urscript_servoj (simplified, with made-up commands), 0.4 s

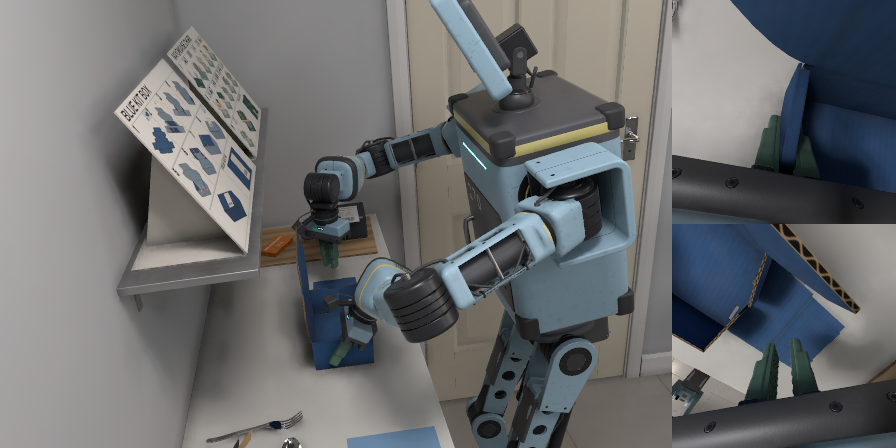R joints 71 39 -68 107 71 -100 12, 427 -188 978, 1 0 -100, 76 -65 1, 14. L joints 88 28 -113 112 -146 71 -79, 450 100 897, 56 -2 -83, -2 -100 0, 9. Torso joints 516. Base. Camera 456 1231 1759, -3 -90 -43, -99 9 -11
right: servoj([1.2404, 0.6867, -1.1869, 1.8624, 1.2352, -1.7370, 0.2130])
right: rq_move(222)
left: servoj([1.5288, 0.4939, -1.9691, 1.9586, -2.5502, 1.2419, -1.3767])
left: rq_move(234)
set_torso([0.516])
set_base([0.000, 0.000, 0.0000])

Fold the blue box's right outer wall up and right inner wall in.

right: servoj([1.1866, 0.7568, -1.1514, 1.8706, 1.2069, -1.7264, 0.4474])
right: rq_move(255)
left: servoj([1.5172, 0.4900, -1.9767, 1.9492, -2.5801, 1.2431, -1.3625])
left: rq_move(239)
set_base([0.000, 0.000, -0.0001])
